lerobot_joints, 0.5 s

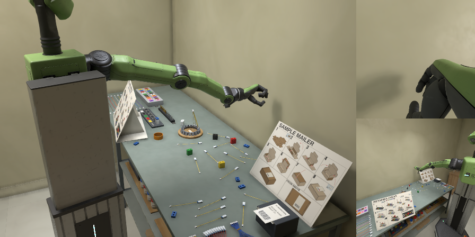R joints -61 72 27 -34 105, -113 -947 343, -68 -59 -44, 35 -78 52, 10, tips 18 29 107, 18 65 108, 6 44 74, -10 40 66. Torso joints 849. Base. Camera -1143 223 913, 78 -48 -41, -53 -85 -1
{"j1.pos": -60.6, "j2.pos": 72.0, "j3.pos": 26.8, "j4.pos": -34.0, "j5.pos": 104.7, "grip.pos": 10, "thumb_x.pos": 17.8, "thumb_y.pos": 29.2, "thumb_z.pos": 106.5, "index_x.pos": 17.9, "index_y.pos": 64.9, "index_z.pos": 107.6, "middle_x.pos": 6.2, "middle_y.pos": 43.5, "middle_z.pos": 74.4, "ring_x.pos": -10.0, "ring_y.pos": 40.2, "ring_z.pos": 66.2, "t1.pos": 849.0, "forward.pos": 0.0, "left.pos": 0.0, "turn_left.pos": 0.0}

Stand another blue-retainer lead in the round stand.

{"j1.pos": -61.3, "j2.pos": 72.2, "j3.pos": 26.7, "j4.pos": -34.0, "j5.pos": 105.3, "grip.pos": 11, "thumb_x.pos": 17.8, "thumb_y.pos": 29.2, "thumb_z.pos": 106.5, "index_x.pos": 17.5, "index_y.pos": 65.6, "index_z.pos": 107.7, "middle_x.pos": 6.2, "middle_y.pos": 43.4, "middle_z.pos": 75.0, "ring_x.pos": -9.8, "ring_y.pos": 40.3, "ring_z.pos": 66.9, "t1.pos": 832.7, "forward.pos": -0.2, "left.pos": 0.0, "turn_left.pos": 0.0}
